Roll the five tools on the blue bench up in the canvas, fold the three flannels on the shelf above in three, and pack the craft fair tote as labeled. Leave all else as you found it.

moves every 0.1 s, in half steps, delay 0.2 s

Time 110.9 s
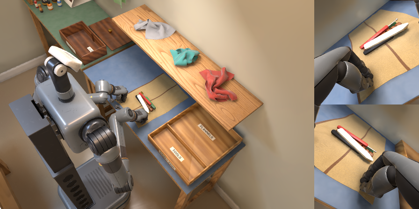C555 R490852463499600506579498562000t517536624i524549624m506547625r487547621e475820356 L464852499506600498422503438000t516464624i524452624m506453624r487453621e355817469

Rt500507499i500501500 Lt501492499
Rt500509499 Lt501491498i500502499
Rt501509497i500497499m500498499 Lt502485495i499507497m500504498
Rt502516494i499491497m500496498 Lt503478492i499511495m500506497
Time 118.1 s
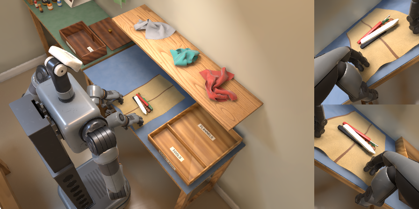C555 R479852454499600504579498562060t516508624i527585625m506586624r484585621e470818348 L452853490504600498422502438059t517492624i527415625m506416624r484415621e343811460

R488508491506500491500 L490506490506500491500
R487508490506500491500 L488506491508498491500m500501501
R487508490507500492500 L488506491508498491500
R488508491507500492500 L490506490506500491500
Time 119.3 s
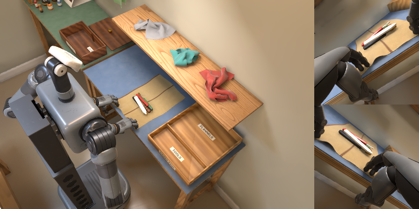C555 R473854450521596520576471558060t516508624i527585625m506586625r484585621e466814338 L446855485524596515425528440059t517492624i527415625m506415624r484415621e332797441

R488506491505500494500 L491506492507500492500e502482463
R491506494504500495500m500494499 L492504493504500495500e500486477
R495504496503500498500 L495504496502500496500e496494495
R497504500502500499500m500496500 L496502498e495498506
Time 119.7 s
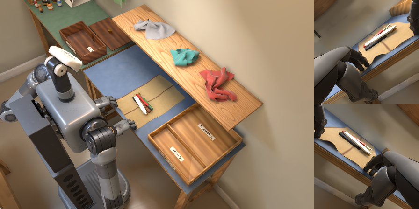C555 R472855448526593525574464557059t516508624i527585625m506585625r484585621e466813336 L444856484530593520427536442059t517492624i527415625m506415624r484415621e332793434

Rm500498500 L499502498m500502500e496500508
R499502498 Lm500502500e498500504
hold
R500502500m500498500
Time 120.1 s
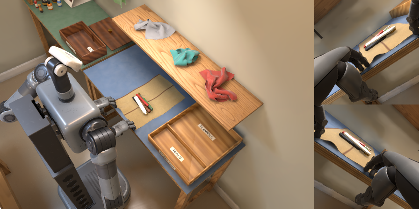C555 R471856448528593526574462556059t516508624i527585625m506583624r484585621e466813336 L444856483531593520428537442060t517492624i527415625m506415624r484415621e332793435

Rt500503500i500499500m500496500r500497500 L500500500t500497500i500503500m500504500r500503500
R501498502t500508500i499493499m500491500r501492500 L500496500t500492500i499508500m500509500r501508500
R501492502498500504500t500512500i499490499m500488500r501488500 L501490502498500501500t500488500i499512500m500512500r501512500
R504484502496500505500t500511500i499489500m500488500r501488500 L504482505496498505500t500489500i499512500m500512500r501512500
R506480505495500506500t500510500i499488500m500488500r501488500 L506478508495500506500t500490500i499512500m500512500r501512500
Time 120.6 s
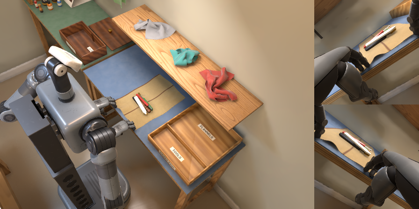C555 R471855448527593526574463556055t517511624i527583625m506582625r484582621e466813336 L444856483531593520428537442054t517489624i527418625m506417625r484418621e331793435

R514480512493500510500t500509500i499489500m500488500r501488500 L512478513490500510500t500491500i499512500m500512500r501512500
R523482517489500516500t500510500i499490500m500495500r501494500e510510520 L520482520488500514500t500490500i499505500m500505500r500505500
R530484523487500520500t500505500i500495500m500495500r500495500 L527486522485502516500t500495500i500505500m500505500r500505500
R532486526487498520500t500503500i500496500 L531488524483502518500t500496500m500503500
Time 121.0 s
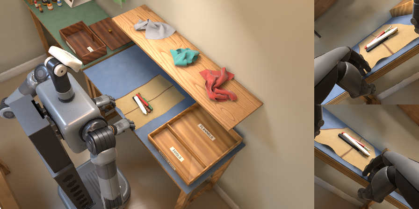C555 R472852449522595522576469558027t517524624i525568625m506567625r486566621e465813337 L445852485527595516427531440026t517476624i525433625m506433625r486433621e330795442

R533488523487498520500i500499500m500499500 L531490524483502518500m500501500
R533486523489500518500t501508498i500495499m500498499 L531490521483502518500t501492498i500505498m500503499
R531488524490500517500t500502500i500499500m500499500 L531490524485502516500t500498500i500501500m500501500
R531492524489500516500t501507498i500496499m500497499 L531490524488502514500i500499500
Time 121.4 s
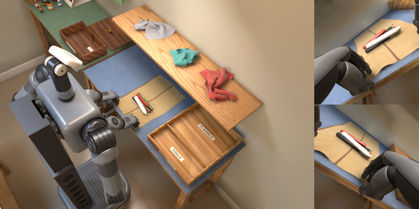C555 R479849454506599512578488561016t517530624i525562625m506562625r486562621e469817346 L452849490514599503422513438015t517470624i525438625m506437625r486438621e340808461

R531496524493500510500t500498500i500502500m500500501 L532494526492500509500
R532500526496500505500t500498500m500501500e524508532 L534500525495500506500
R531502524m500501500 L532504526
R530504523498500501500t500499501 L531504524
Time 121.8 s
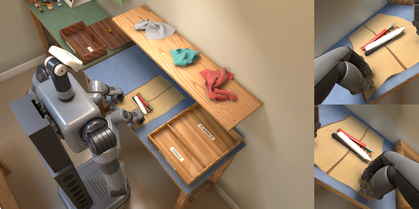C555 R485847459497600506579499561008t517535622i525559624m506560624r486562621e471820352 L458848495505600495421501438012t517468624i525439625m506439625r486438621e348814468

R529506521 L526506521
R523506517 L520508517
R516508511 L514510512
R509510506 L509510506
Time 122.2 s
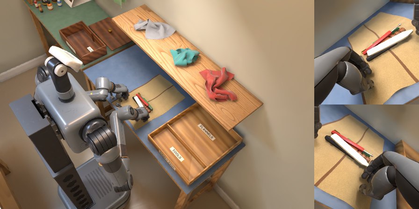C555 R492849464495600505579501562013t517532624i525562624m506561624r486562621e476821359 L465849500504600494421499438013t517468624i525438625m506439625r486438621e357818473

R502512503 L504512502
R498512501 L500512500
R499512498 L500512500
R499508498 L500510500
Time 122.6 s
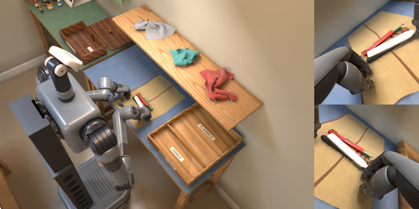C555 R494850465495600505579501562012t517532624i525562624m506561624r486562621e476821359 L467851501504600494421499438013t517468624i525438625m506439625r486438621e358819473

R500506500
L499506498
Rm500500501 Lm500499500
hold
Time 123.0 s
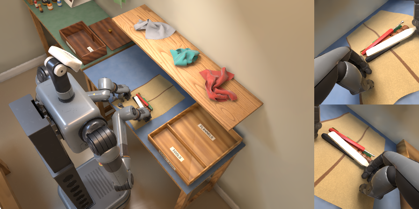C555 R493852465496600505579500562012t517532624i525562624m506561624r486562621e476821359 L467852501504600495421500438013t517468624i525438625m506439624r486438621e358819473

hold
R499506498 L499506498
R498506497m500501501 L496506498
R494506495t499500500 L494506495m500500501
R492506493 L492506493t500501500m500500501
R491506492 L490506493
R488508491 L488508491m500502500
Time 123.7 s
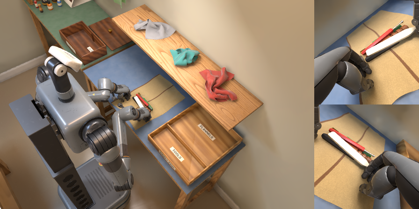C555 R493852465496600506579500562013t517532624i525562624m506563625r486562621e475821358 L466852501504600495421500438013t517467624i525438625m506437625r486438621e357818472

R488508491t501500500m500497500 L488508491m500504499
R488510491m500494499 L488510491m500506499
R487510490 L488510491m500507498
R486510488m500491498 L487510490m500508498
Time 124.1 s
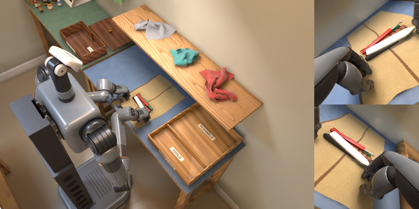C555 R492851464496600506579499562015t517532624i525562624m506567626r486562621e474821357 L465852500505600495421501438015t517468624i525438625m506433626r486438621e356818471

R487510490m500490497 L486510488m500510498
R487510490m500489497 L484508489m500510497
R487510490m500490497 L486508491m500510497
R487508490m500491497 L488508491
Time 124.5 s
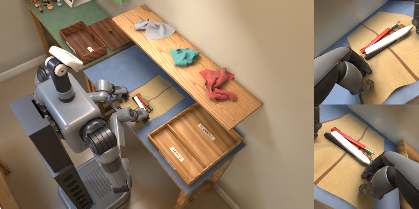C555 R491851463497600506579499562014t517532624i525562624m506565626r486562621e474820356 L464852499505600495421501438015t517468624i525438625m506435626r486438621e354817471

R487508490 L488506491e490494500
R487506490 L488506491
R488506491m500501500 L488506491m500503499
R490504493t499495501m500505501 L490504493t500504501m500496501
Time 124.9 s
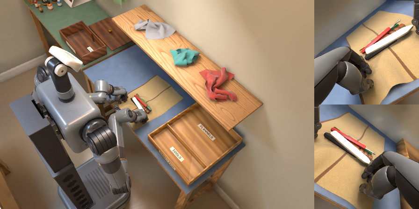C555 R489852461496600506579500562008t517535623i525562624m506557623r486562621e473820354 L462853498504600495421500438010t517466623i525438625m506442624r486438621e352816470

R490504493m500506502 L490504493t500505501m500494502
R490504493t499494501i500498500 L490504493t500505501i500503499
R490506493t499494501 L488504491t499505501
R490506493t499495501m500501501 L491506492i500502500m500498501
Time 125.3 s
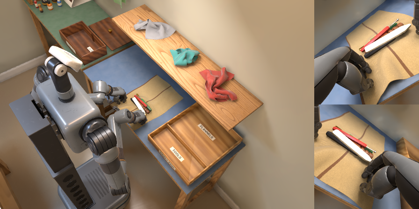C555 R487852460496600506579500561010t517534623i525563625m506560624r486562621e471820353 L460853496504600495421500438011t517466623i525436625m506441624r486438621e350815469

R490506493 L492506493t500501500
R490508493t500499500 L492506493t500499500i500500501m500502500
Rt500502500 L492508493
Ri500501500m500495499 L494508495t500498500m500504499
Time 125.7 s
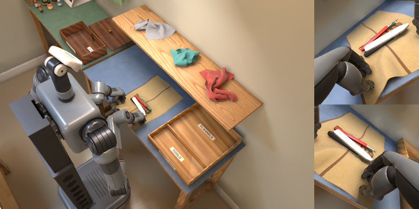C555 R486852459496600506579499561017t516529624i525561624m506565625r486562621e471820352 L459852495505600495421501438016t517470624i525439625m506436625r486438621e349815468

Rt501505499i500499500m500496499r500496500 Lt500499500m500505499
Rt501508498i500496499m500495498r500495500 Lm500506499
Rt500501500i500501500m500495499r500501499 Lm500507499
R495508496i500502500m500495499
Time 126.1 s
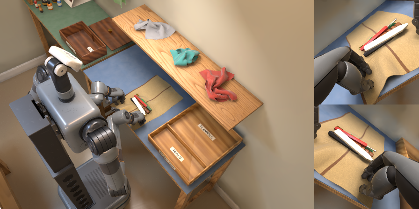C555 R485852459496600506579499561015t517531624i525561624m506566626r486561621e471820352 L458852495505600495421501438015t517468624i525439625m506435625r486438621e348814468

Rt500499501i500499501m500499500r500496500 Lt500497500i500505500m500504499r500503500
Rt500504500i500496500r500496500 L495508496t500495500i499507500m500502499r500505500
R494506495498500501500r500495500 L494508495t500495500i499507499m500501499r500506500
R494506495t500505500i499494500m500499500r500495500 L494506495t500495500i499508499r501506500
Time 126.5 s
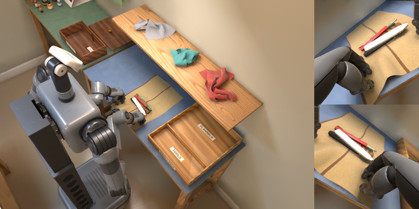C555 R485852459496600506579499562013t517533624i525561625m506566625r486560621e470820352 L458852495505600495421501438013t517468624i525440625m506436625r486439621e348814468

R494506495497500500500t500504500 L492504493500500503500t500495500i499507499m500502499r501506500
R492504493t500504500i500495500m500498499r500495500 L491504492t500495499m500502499r501506500
R490504493t500504500i499494499m500498499r500494500 L490504493t500494500i500504499r501506500
R488504491t500504500i499494499e502496493 L488502491m500501500
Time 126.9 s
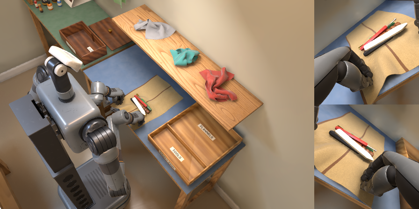C555 R484852458497600505579499562005t517539624i524554625m506568625r487553621e470820352 L457852494504600496421500438003t517461624i524449625m506434625r487447621e348814467

R487504490t500505500m500499500 L487502490t500494500m500501500
R486504488498500501500i500498499r500505500 L487502490t501494498i500505498m500503499r500497499
R486504488t501510497i499493498m500495499r500505500 L484504489t502486494i499509496m500506498r500498499
R487504490t502517493i499488495m500492498r500503500 L484504489t503479491i499514494m500509497r500498500
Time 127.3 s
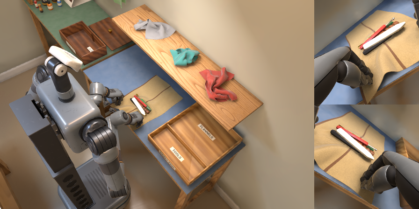C555 R483852457497600505579499562002t516541624i524552625m506569625r487548621e470819350 L456852493504600495421500438002t516459625i524449625m506433625r487452621e346813466

R487504490t503521491i499485494m500491497 L487502490t503479491i499515494
R487504490 L488500491
R488502491 L490500493
R490502490i499484494m500499500 L492500493
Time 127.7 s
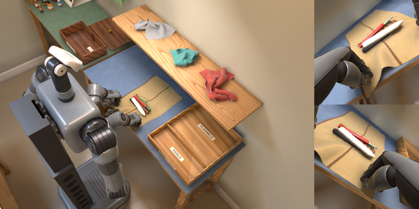C555 R480852455497600505579500562000t515546623i524553626m506563623r487552621e469819349 L453853491504600495421500438000t515454623i524448625m506440623r487450621e344811464

R491502492 L492500493
L494500495
R498502497
R499502498i499485494
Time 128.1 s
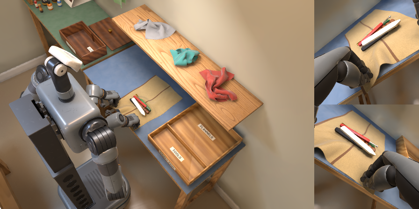C555 R478852453497600504579500562000t514548622i524552626m506561623r487551621e468818347 L451853489503600495421500438000t513454622i524450625m506441623r487450621e341810463

hold
hold
R500496500t504510496i499490497m500503501r500504501 L500496500t505488495i499510496m500499500r500497500
R500490500t502486503i501514503m500516503r498519503 L500490500t504505500i501494501m500491502r499491500
R500484500t502460504i504538502m500530503r497538502 L500484500t501525502i502480502m500485502r498474501
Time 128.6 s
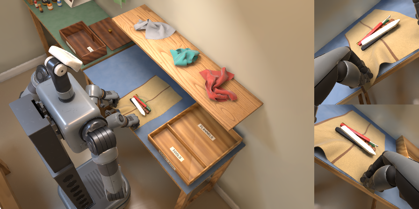C555 R478852453497600504579500562000t514548622i524552625m506560623r487551621e468818347 L451853489503600495421500438000t513453622i524450625m506441623r487450621e341809463

R501480502t501455502i504544500m500533501r496539499 L498480501t502530502i503473500m500483502r498473500
R502478506t502461498i503532497 L497480502t502527501m500487500
R506478511i502517497r499513497 L494484505502498499500i501487498m500493500
R509480518i501512497m500503499 L490490510500498497500t501506499
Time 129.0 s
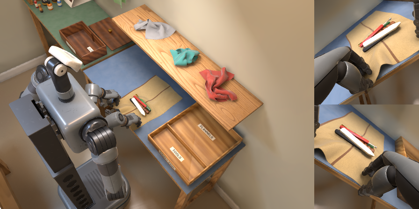C555 R478848453497600504579500562062t515510626i527585628m506592626r484590623e468819348 L450849489504600495421500438033t515477624i526429626m506425625r485424622e341809463

R513482523i501509497 L486494515499500496500
R514484525 L485496516498500494500i500499500
R513486523 L486496515500500493500
R513486523 L490498510501500494500e493492460
